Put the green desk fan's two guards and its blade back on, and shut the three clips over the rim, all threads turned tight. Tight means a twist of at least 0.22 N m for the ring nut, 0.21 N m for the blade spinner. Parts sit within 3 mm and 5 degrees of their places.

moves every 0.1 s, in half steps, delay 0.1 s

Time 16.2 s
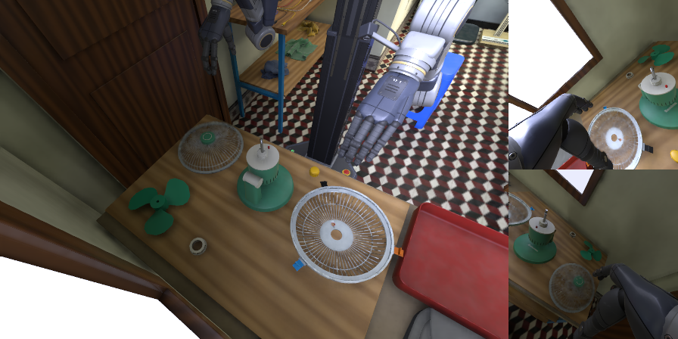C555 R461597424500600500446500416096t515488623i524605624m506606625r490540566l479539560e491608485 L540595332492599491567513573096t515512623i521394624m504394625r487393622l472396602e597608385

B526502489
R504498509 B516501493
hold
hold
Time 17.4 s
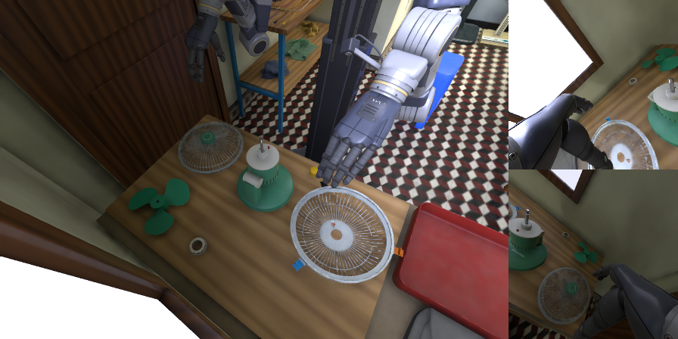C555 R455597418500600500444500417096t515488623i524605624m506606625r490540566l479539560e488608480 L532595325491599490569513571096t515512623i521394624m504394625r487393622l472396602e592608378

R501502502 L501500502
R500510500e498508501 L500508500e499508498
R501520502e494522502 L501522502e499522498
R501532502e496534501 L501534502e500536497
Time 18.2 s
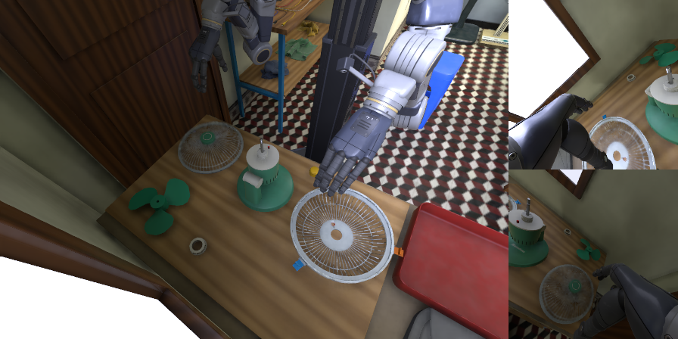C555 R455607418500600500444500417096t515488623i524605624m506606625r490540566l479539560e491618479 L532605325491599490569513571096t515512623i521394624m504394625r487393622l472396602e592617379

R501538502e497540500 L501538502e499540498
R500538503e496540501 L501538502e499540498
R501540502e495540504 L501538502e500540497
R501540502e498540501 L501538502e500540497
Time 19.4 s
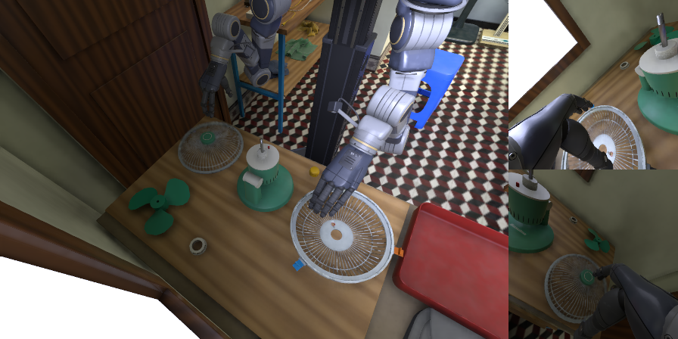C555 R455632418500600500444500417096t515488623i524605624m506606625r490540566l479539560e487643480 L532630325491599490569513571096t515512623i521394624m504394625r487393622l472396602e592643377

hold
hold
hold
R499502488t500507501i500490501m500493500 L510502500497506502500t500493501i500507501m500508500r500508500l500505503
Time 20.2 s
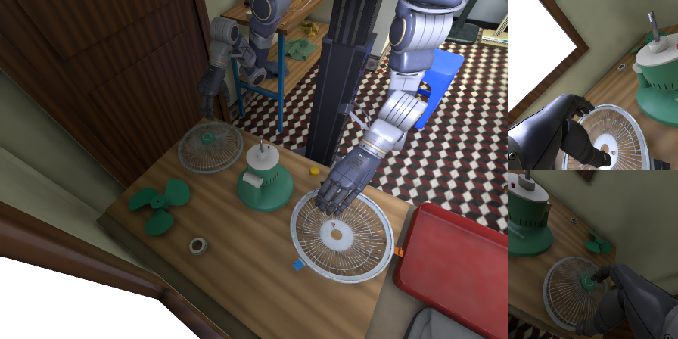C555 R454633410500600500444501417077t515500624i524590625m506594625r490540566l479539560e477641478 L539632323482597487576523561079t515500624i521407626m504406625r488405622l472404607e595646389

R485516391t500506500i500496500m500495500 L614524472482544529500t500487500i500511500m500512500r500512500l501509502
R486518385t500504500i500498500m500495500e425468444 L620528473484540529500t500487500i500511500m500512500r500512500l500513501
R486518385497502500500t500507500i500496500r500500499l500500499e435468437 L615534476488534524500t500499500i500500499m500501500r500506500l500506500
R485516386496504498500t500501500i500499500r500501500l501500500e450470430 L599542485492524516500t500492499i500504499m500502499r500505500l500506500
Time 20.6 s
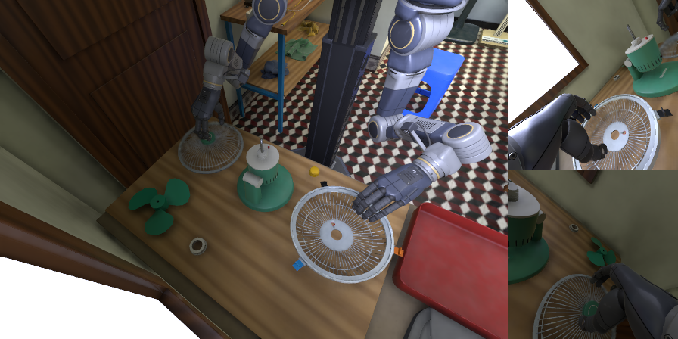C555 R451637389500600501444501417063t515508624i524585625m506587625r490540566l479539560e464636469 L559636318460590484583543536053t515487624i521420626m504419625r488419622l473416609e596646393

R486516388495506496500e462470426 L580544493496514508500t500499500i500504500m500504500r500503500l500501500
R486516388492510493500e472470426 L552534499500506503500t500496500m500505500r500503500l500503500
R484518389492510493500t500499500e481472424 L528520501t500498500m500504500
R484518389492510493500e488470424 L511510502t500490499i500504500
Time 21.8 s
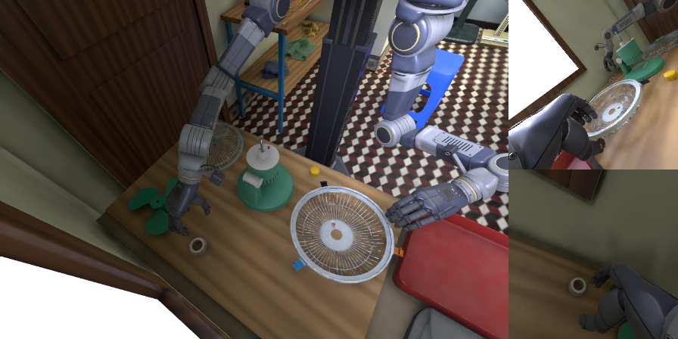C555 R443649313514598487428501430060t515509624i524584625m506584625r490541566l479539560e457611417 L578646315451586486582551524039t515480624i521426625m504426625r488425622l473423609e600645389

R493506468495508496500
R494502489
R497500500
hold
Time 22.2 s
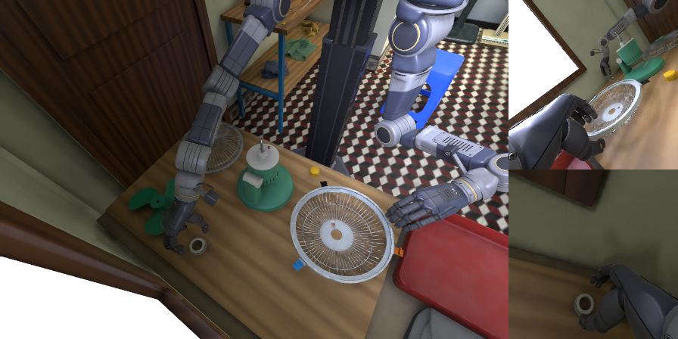C555 R442650304516597483425501434060t515509624i524584625m506584625r490541566l479539560e461606410 L578646315451586486582551524039t515480624i521426625m504426625r488425622l473423609e600645389

hold
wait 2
R499498506
R498498507
hold
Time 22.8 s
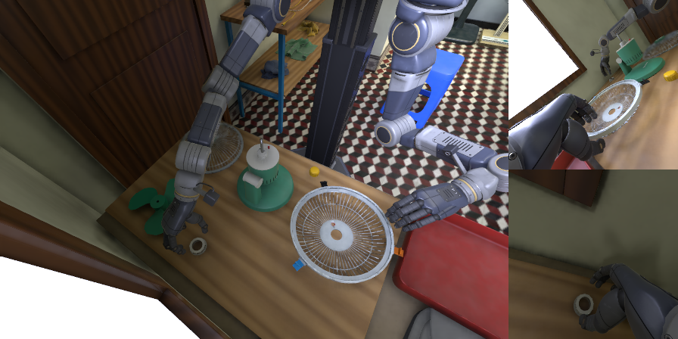C555 R442650304516597482425500434060t515509624i524584625m506584625r490541566l479539560e461607410 L578646315451586486582551524039t515480624i521426625m504426625r488425622l473423609e600645389

hold
hold
R502506503 L496504501
R502514503 L490510500498500501500
R500526503 L484520499
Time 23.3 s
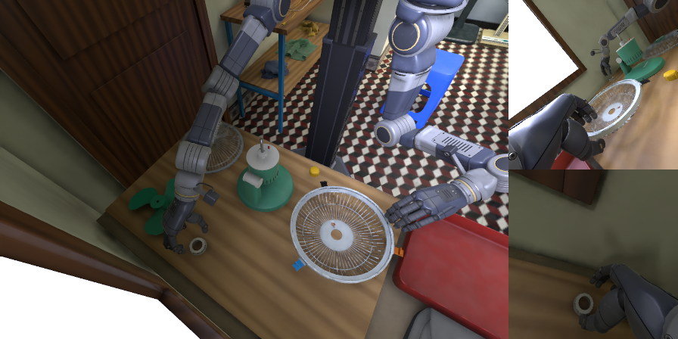C555 R442652304516597482425500434060t515509624i524584625m506584625r490541566l479539560e461607410 L577647315450586486582552524040t515480624i521426625m504426625r488425622l473423609e599645390

R498534504497500500500 L482528499
R500536503 L479534496499500498500
R500534503 L479536496t500495500i500504500m500504500r500504500l500503500
R500524503 L480530497i500505500r500505500l500504500
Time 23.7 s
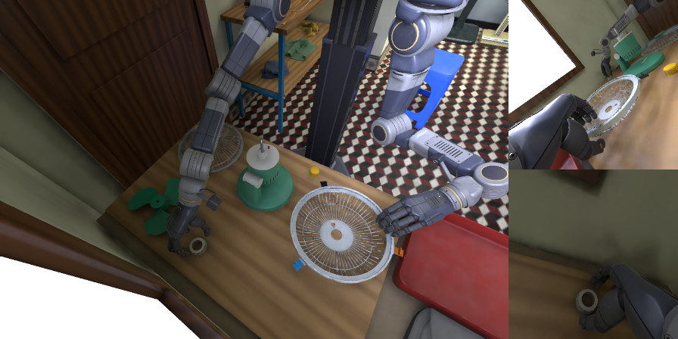C555 R442659304516597481425500434060t515509624i524584625m506584625r490541566l479539560e462609411 L573654314451586486582551524039t515480624i521426625m504426625r488425622l473423609e598646392

R500512503 L483524498t500495500i500505500m500504500r500505500l500504500
L490516500t500496500i500505500m500504500r500505500l500504500
L496510501t500498500i500501500m500500501r500504500l500505500
L497504502t501488497i500506498m500503499
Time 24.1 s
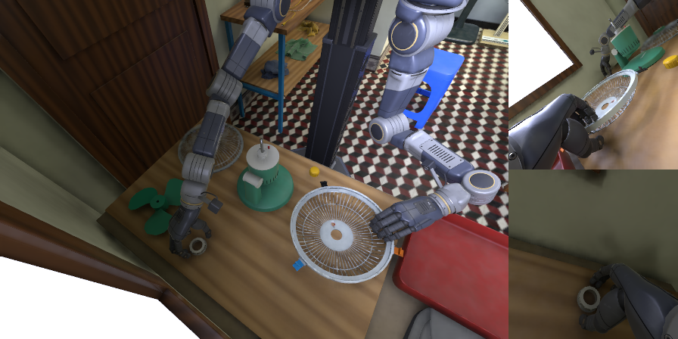C555 R442662304516597481425500434060t515509624i524584625m506584625r490541566l479539560e463610411 L570659313451586485582551524027t515474624i521433625m504431625r488432622l473429609e596646393

Lt500497500i500502500m500501500l500500499
Lt500495499i500503499m500502499l500501500
L501498502t500498500i500502500m500502500r500505500
Lt499504501i500498501r499500500
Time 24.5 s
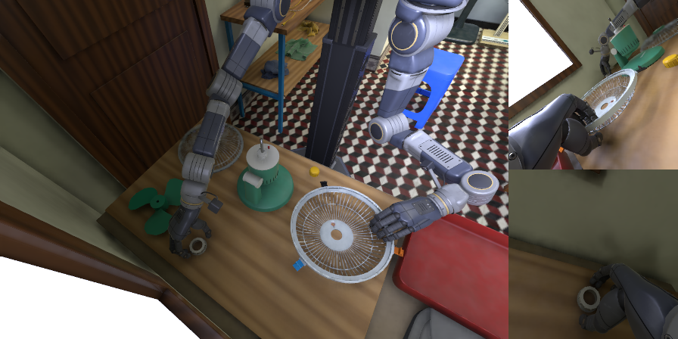C555 R442662304516597481425500434060t515509624i524584625m506584625r490541566l479539560e463610411 L570659313451586485582551523018t516468623i521436624m504433625r488434622l473430609e596646393

Lm500501501r500499500l500502500
R501498502
hold
hold
hold
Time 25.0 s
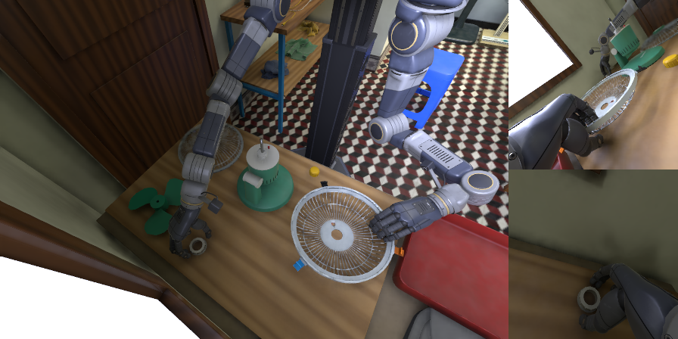C555 R442662304516597481425500434060t515509624i524584625m506584625r490541566l479539560e464610411 L570659313451586485582551524024t515473624i521434626m504434626r488433622l473431609e596646393

Ll500502500
Rt500508500i500492500m500492500 Lt500494500i500506500m500506500r500505500l500501500
Rt500512500i500488500m500488500 L501500502
Rt500512500i500488500m500488500 Li500507500m500506500r500505500l500499500
R500496503t500509500i500495500m500495500 Lt500495500i500507500m500506500r500505500
Rt500499500i500499500 Lt500501500i500507500m500506500r500505500
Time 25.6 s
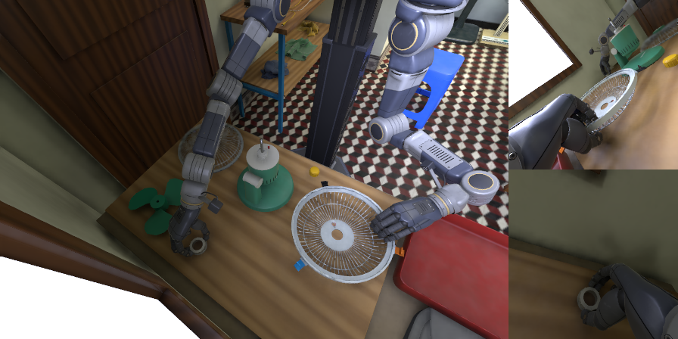C555 R442662304516597481425500434039t515519625i524573626m506573626r490541566l479539560e463610411 L570659313451586485582551524013t515468625i521440626m504440626r488438622l473430609e596646393

Rt501511498i499494499m500494498r500500498l500500499 Lt500501500i500507500m500506500r500505500
Rt502524494i499487497m500488496r500500497l500500497 Li500506499m500506499r500506500
Rt503533489i498483496m500484494 Lt501492498i500504498m500502499r500507500
Rr500500497l501500497 Lt501483495i499507497m500503498r500503499
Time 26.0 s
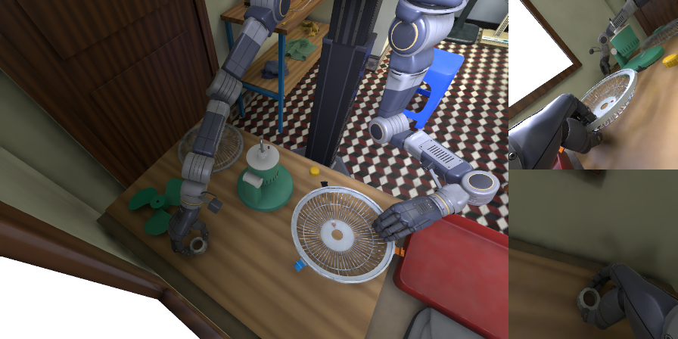C555 R442661304516597481425500434037t515520624i524572625m506572625r490540565l479539558e463610411 L570659313451586485582551524006t515468625i521447626m504447626r488443622l473430609e596646393

Rt503533489i498481495m499482494r500500497l501501497 Lt502476492i499509496m500503498r501505498l500501500
R502496503t503531490i498481495 Lt503474489i499510495m500505497r501506497
R502490503t502529491i498482495m500483494r500500497l500500498 Lt503473488i499512494m500506496l500502500
R500478507501494502500t502525493i498488497m501485495l500500498 L500496503t503470486i499514493m501508496
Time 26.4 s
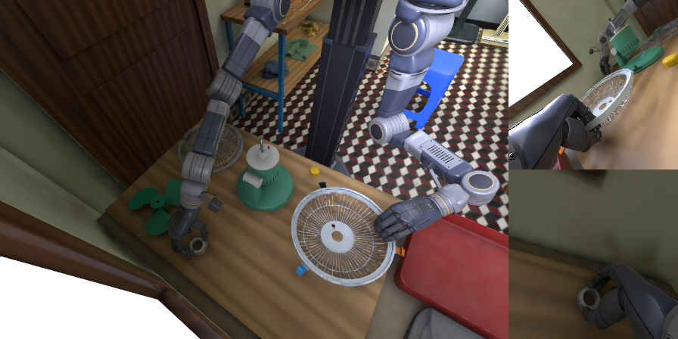C555 R442660304516597481425499434033t516523624i524568625m505572626r490540561l479540555e463610411 L570659313451586485582552523000t515463624i520451624m504447625r488445622l472431609e596646393

R497460512501486502500t501520495i499493499m501487496r500501497l500500498 L500490503t503470486i500515493m501508496l500502500
R496442525502476503500t500517496i499495499m500489496r500501497l500501498 L496478505500502500500l500502500
R495430544505464504500t500514497i499496499m500490497e458496534 L492462506498504501500t503470485i499515492l500502500
R494426562505452504500t499512497i499497499m500491497r500501498l500501499e452498546 L488446504500510503500
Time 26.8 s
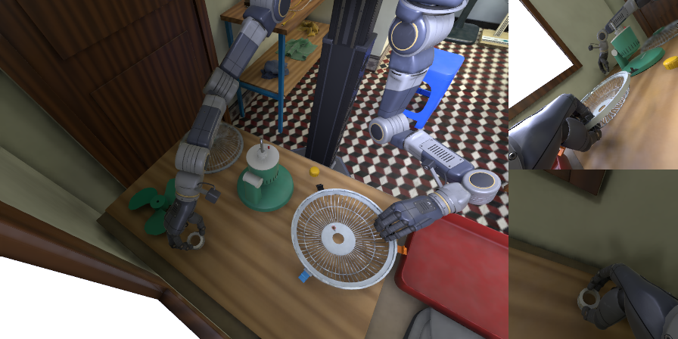C555 R442651308516597485434499424033t516522624i524568625m506573626r490541558l479540552e457610416 L570656313450586486583552522000t516463624i519450624m504449624r488446622l472433609e597646392

R492428579504446505500t499511498i500498500l500501499e454502555 L484430499500518503500t502477490i500512494m500503498r500503499l501502500
R492434589504444505500t499512498m500490497r499501499e457502560 L482416493498524504500t501478491
R494440595503442508500t500515497i499496499m500488496r499501499 L479406488498530507500t501475488i500514493l500502500
R493440598503440508500 L475402484499534508500t502472486i502517492m500504498r501503499l500502499
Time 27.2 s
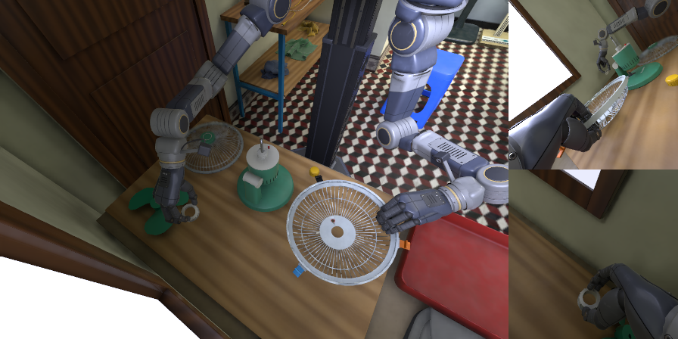C555 R440638323516598493464499407034t515522624i524568625m506573626r490542556l478541551e450611426 L566643313448585491584553512000t516462624i517450624m504450623r487447622l473434609e601644384

R492440599502440506500t500516497i499495499m500486496 L473400480499536508500t503471486i502518492l500502499e530452407
R491438597502440506500m500487496r500501500 L470398480497536510500r501503499e539440408
R489436596500442507500 L472398479499536508500t502471486i499517492l500501500e545428411
R488434594500444507500t500515497i500496500m500489497 L474400479500536510500e545414414
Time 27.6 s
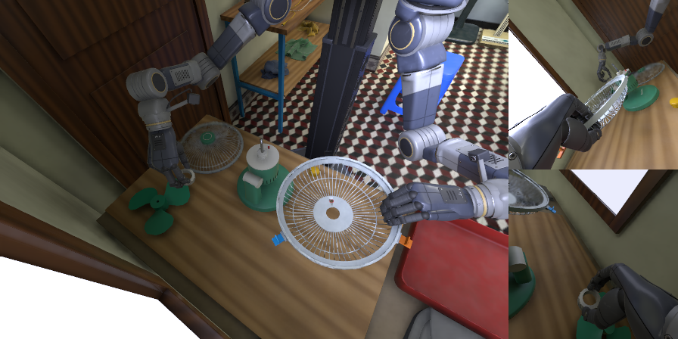C555 R438623347510599501514500401033t515522624i524567625m506572626r490543556l478541551e441608439 L559618308443582507581558486000t517463624i521450624m504450623r488447622l473436609e611629359

R487432592499448506500t500513497i500497499m500490497 L478404481500536510500e536404418
R486432591499448506500t500511497i500498499 L484416482502534509500e520406427
R485434589498448504500t500509498i500500499m500491497 L488432484500530507500e503416440
R484440582498448504500e473448530 L493452488500524507500e496434458
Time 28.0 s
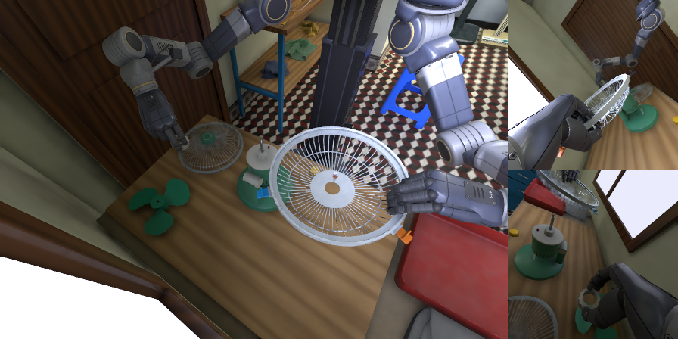C555 R434609366504600502551500414034t515521624i524567625m506573626r490543556l478541551e436601445 L555599304443579524571562466000t517463624i522451624m504450623r488447622l473435609e616609343

R487450570498452504500t500513498i499498500m500488496e469438536 L496472495501516504500e495458476
R492464549497462502500t500518496i499495499m500486495e478448527 L500486500t500470485i497515492r500503499e496480488
R496480528498474501500t501520495e488466514 L501494502500502503500e498494497
R498492514500486500500t500519496e494480505
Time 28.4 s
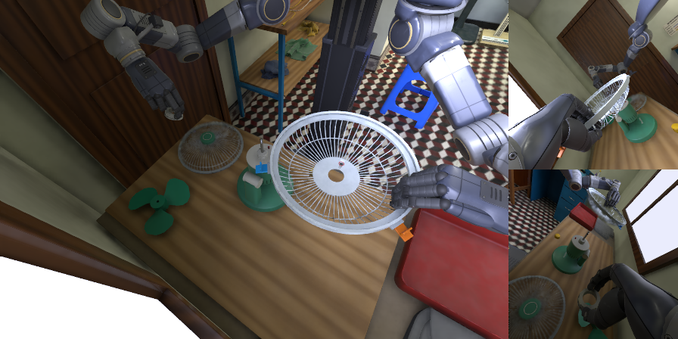C555 R432599379500600500576500435033t515522624i524567625m506572626r490543556l478541551e431591452 L554594303444578529566563459000t517463624i521450624m504450623r488447622l473435609e616603339

Rt500517496
L500498503501500502500i499517492
R501498502t500515497i499496499m500488496
hold
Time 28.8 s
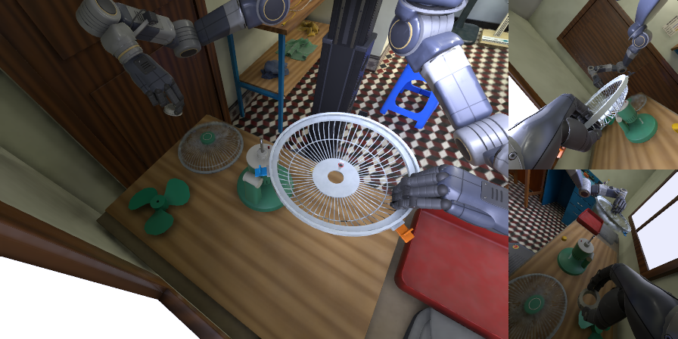C555 R432599380500600500579500438033t515522624i524567625m506572626r490543556l478541551e431590452 L554594303444577530565563459000t516462624i520450624m504450623r488447622l473435609e616603339

Rt500514497i499497499
L502498503i500518491m501503499
Ri500497500
Rt500515497
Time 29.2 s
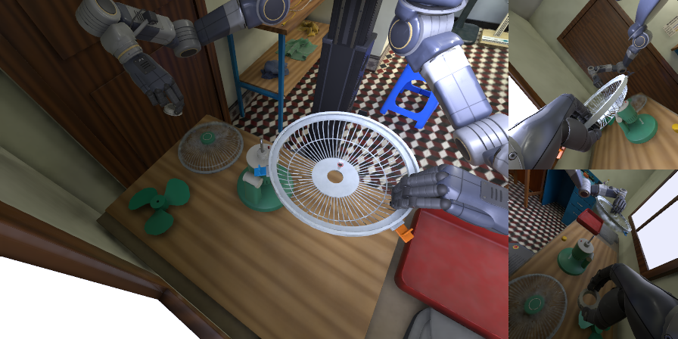C555 R432599380500600500579500438034t515521624i524567625m506572626r490543556l478541551e431590452 L554594303444577530565563459000t516462624i520450624m504450623r488447622l473435609e616603339

Rt500516497m500487496 L501498504
Rt500514497m500489496
hold
Rt500511498i499499500m499490497
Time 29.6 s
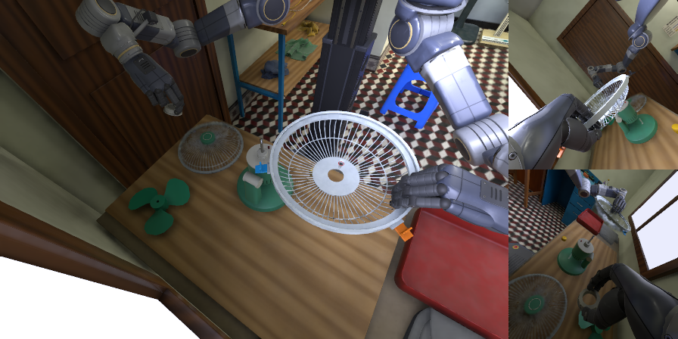C555 R432599380500600500578500438033t515522624i524567625m507572626r490543556l478541551e431590452 L554594303444577530565563459000t516463624i521450624m505450623r488447622l473435609e616603340

Rt500510498i499500500m499491497 L494498509
Rt500509498 L486500518e505504504
L470502533498504501500e510506507
L455502546e500518510
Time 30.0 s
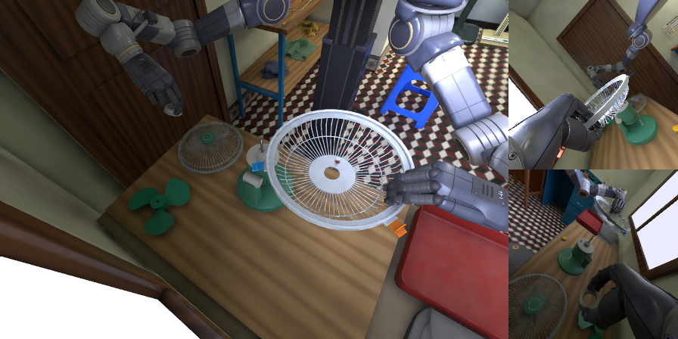C555 R432599380500600500578500438034t515521624i523567625m506572626r490543556l478541551e431590452 L551594307444577530565563458000t516463624i521450624m505450623r488447622l473435609e617605341

Rt500512498i500499499m500489496 L441502557500504500500e488528511
Rt500514497i500498499m500488496 L431502562498504501500e482530509
Rt500515497 L429502561500504503500e478528507
Rt500517496i500496499m500487495 L427498560500504503500e475522504
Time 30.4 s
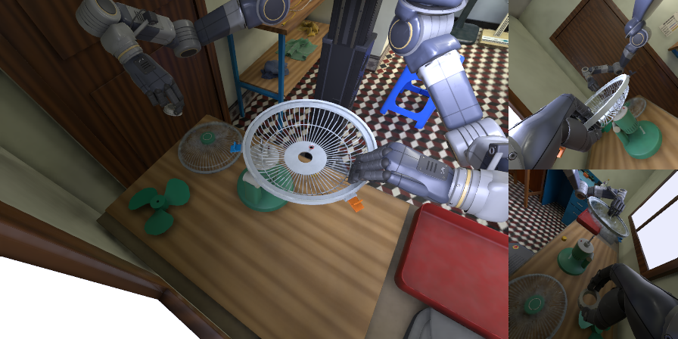C555 R432599380500600500578500438034t515521624i524567625m506572626r490543556l478541551e431590452 L538595318445578530564562455000t516463624i521450624m505450624r488447622l473435609e615609343

Rt500519496m500486495 L429498561e471518502
L430500560498504501500e471516502
L438508554t499470485i498517491m500502499l499502500e467520502
L450520547500504503500e467526510
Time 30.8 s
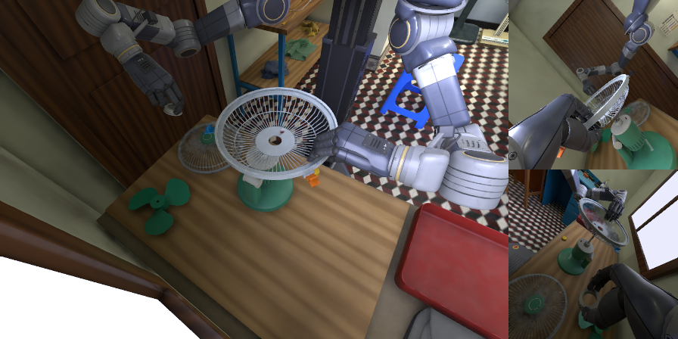C555 R432599380500600500578500438033t515522624i524567625m506572626r490543556l478541551e431590452 L522596330447579531563562452000t516463624i521450624m505450624r488447622l473435609e610613343

Rt500516497m500487496 L467532532
L483542520
L496546508
Rt500514497i499498500m500489496 L502542503
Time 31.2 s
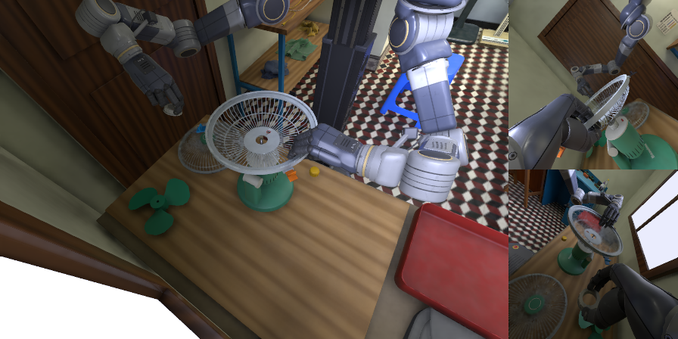C555 R431599380500600500578500438033t515521625i524567625m506572626r490543556l478541551e431590452 L515605337446578532562562451000t516463624i521451624m505450623r488447622l473435609e605621348

Rt499513497 L503530500
L503516500500502500500
Rt499512498i500499500m501490497 L501506502
hold
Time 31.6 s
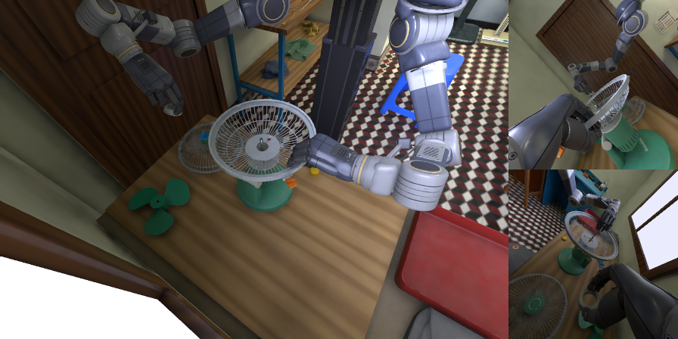C555 R431599380500600500578500438033t515521624i523567625m506572626r490543556l478541551e431590452 L515610337447578532561562451000t516463624i521451624m505450623r488447622l473435609e605623350

hold
Rt500511498
Rt500510498
Ri500501500m499491497 Lm500501500r500503499l500503499
Rt500509498 L503498500
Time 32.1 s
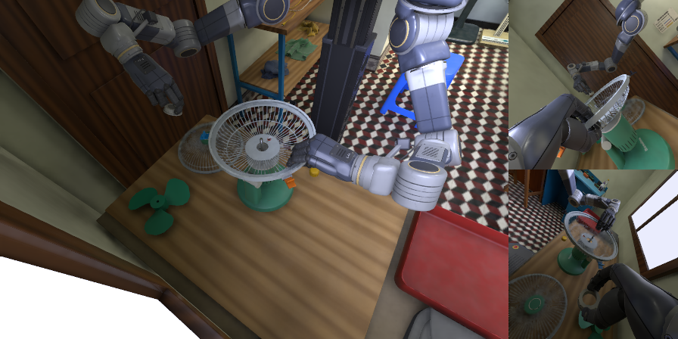C555 R431599380500600500578500438034t515521625i524567625m507572626r490543556l478541551e431590452 L515610337447578532561562451000t516463624i521451624m505450624r488447622l473435609e605623350

hold
Rt500511498m500490497 L503496500
Rt500513497i500499500m500488496
Rt500515497i500498500
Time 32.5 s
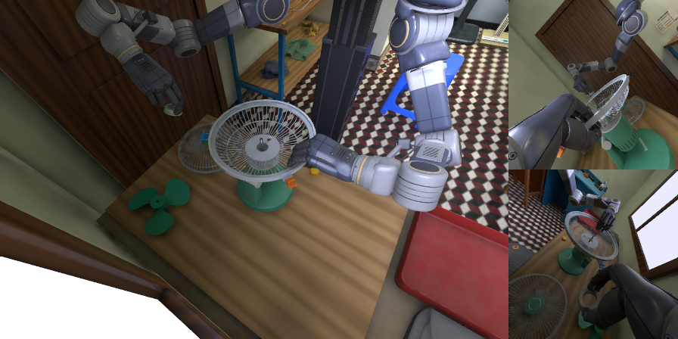C555 R431599380500600500578500438034t515521624i524567625m506572626r490543556l478541551e431590452 L515610336447578532561562451000t516463624i521451624m505450624r487447622l473436609e605623350

hold
L501500502
Rt500513497 L503502500501498502500
L504506502
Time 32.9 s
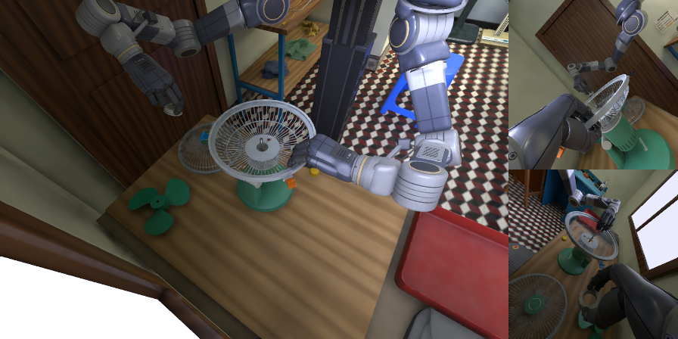C555 R431599380500600500578500438033t515522624i524567625m506572626r490543556l478541551e431590452 L515610336447578532562562451000t516463624i521451624m505450624r487447622l473435609e605623350

Rt499512498m500489497 L502510503501498502500
Ri499499500 L502514503
Rm500489496 L502516503501498502500
Rt500511498m500490496 L502518503
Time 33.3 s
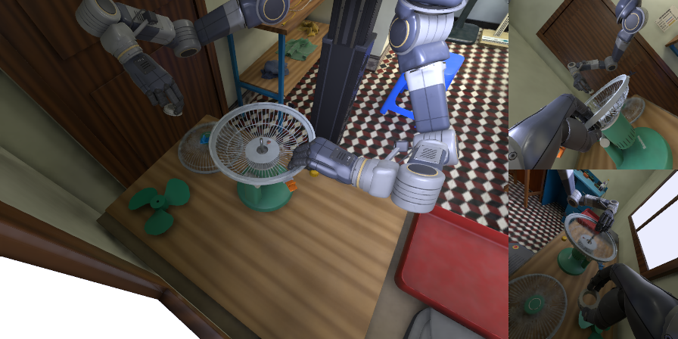C555 R431599380500600500578500438033t515521624i523567625m506572626r490543556l478541551e431590452 L515614336446578532562562452000t516463624i521451624m505450624r487447622l473436609e605625352

Rt500510498 L502518503
Rt500509498i500501500m500491497 L501516502
L503514500
Rt500511498m500490497 L503510500e506500501
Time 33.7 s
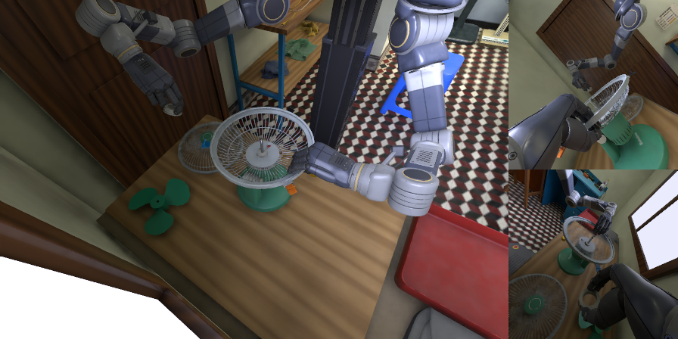C555 R431599380500600500578500438034t515521624i523567625m506572626r490543556l478541551e431590452 L515618336446578531562562453000t516463624i521451624m505450624r487447622l473436609e605627354

Rt500513498i500499500m500489497 L502506503
Rt500515497i500498499m500488496
L501498502
Rt499513497m500489496
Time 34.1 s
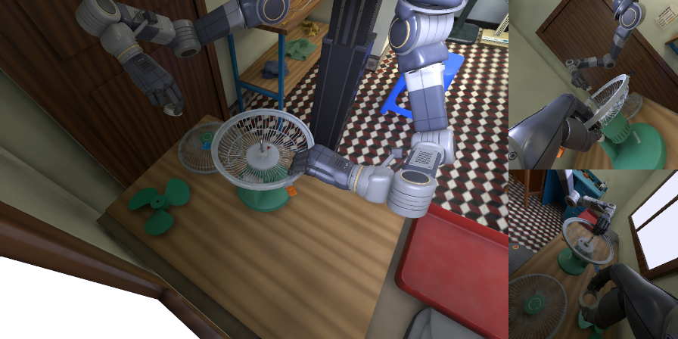C555 R432599380500600500578500438033t515522624i524568625m506572626r490543556l478541551e431590452 L515619337446578531562562453000t516463624i521451624m505450624r487447622l473436609e606627354

Ri500498500m500488496
Rt500514497m500487496
R507498500t500516497i500497500
R516498495503502498500t500515497e499494496
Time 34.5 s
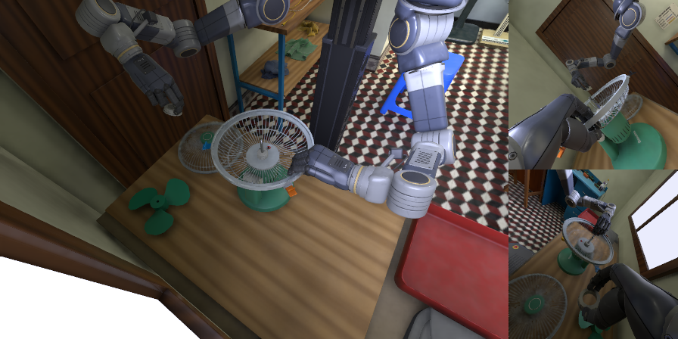C555 R432599380500600500578500438033t515522624i524567625m506572626r490543556l478541551e431590452 L515619336446578531562562453000t516463624i521451624m505450624r487447622l473436609e606627354

R538496484508506491500t500514497i499498499m500488496e498486494
R562496473512512486500t500512498m500489497e495474494
R584494462514514482500t500511498i500499500m500490497e498480481
R599492455514514479500i500499500e505494464
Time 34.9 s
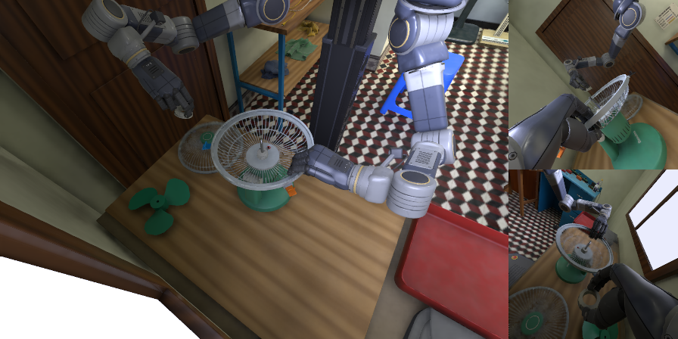C555 R445598374510599509574498432034t515521624i524567625m506572626r490543556l478541551e430586450 L515619336446578531562562453000t516463624i521451624m505450624r487447622l473436609e606627354

R608494451514516479500t500512498m500488496
R610494450514516479500m500489497
R610496450513514480500
R608496451511512482500t500511498m500490497e519506448
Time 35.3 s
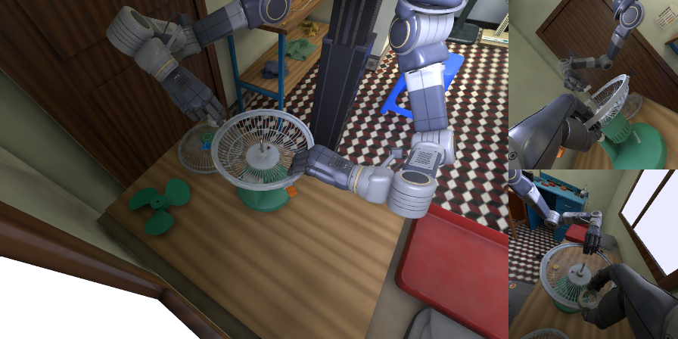C555 R469597363527595517565496424034t515521625i524567625m506572626r490543556l478541551e433588439 L515619336446578531562562453000t516463624i521451624m505450624r487447622l473436609e606627354

R599504455510512483500t500510498e523516450
R586516461510512483500
R564530469506510485500t499509498i499500500m500491497
R540544483503508490500
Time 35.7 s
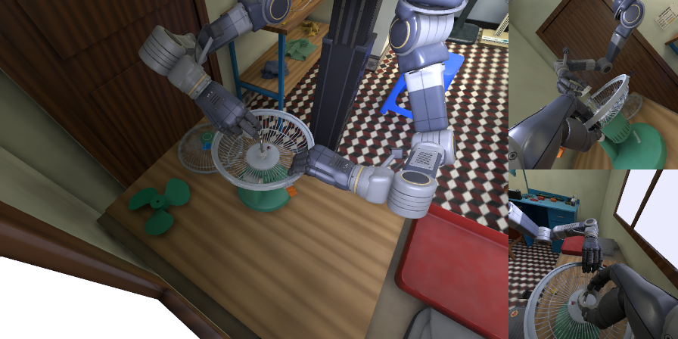C555 R488600354540589522558494419034t515521624i524567625m506572626r490543556l478541551e438593430 L516619336446578531562562453000t516463624i521451624m505450624r487447622l473436609e606627354

R520548493501504494500t500510498m500490496
R507546500500502497500t500512498i500499500m500489496
R500538503t500514498m500488496
R500524503t500515497i500498500
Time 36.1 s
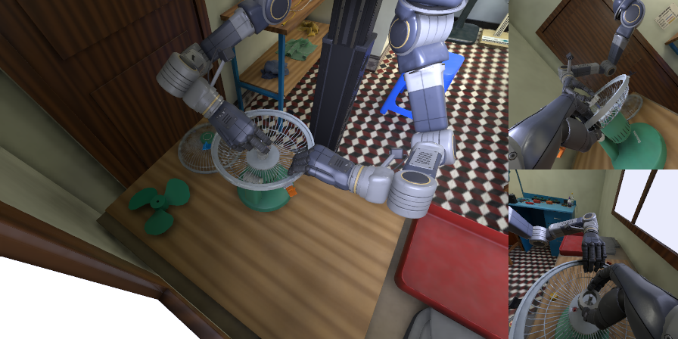C555 R491610353543588522556493417034t515521624i523567625m506572626r490543556l478541551e440600431 L515619336446578531562562453000t516463624i521451624m505450624r487447622l473436609e606627354

R500512503
Rt500512498i500499500m500489497
Rt499510498m500490497 Lt498470485i498518491l500501500
Rt499509498i501500500m500491497
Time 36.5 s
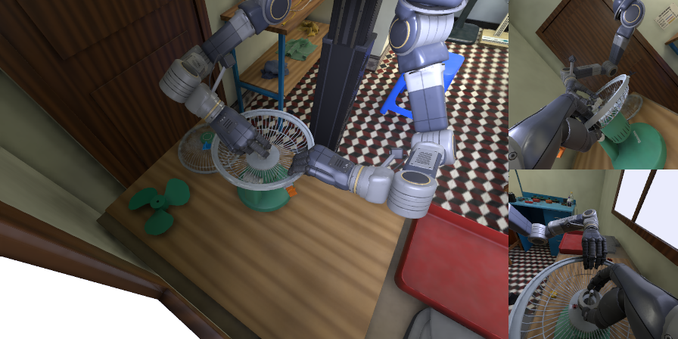C555 R491612353543588522556493417034t515521625i523567625m506572626r490543556l478541551e441601431 L516619336446578531562562453000t516463624i521451624m505450624r487447622l473435609e606627354

Rt499508499i500501500
Rt499507499m500492498l500500501
R501502502r500499501
R501506502499500498500t500508499 Li499519490
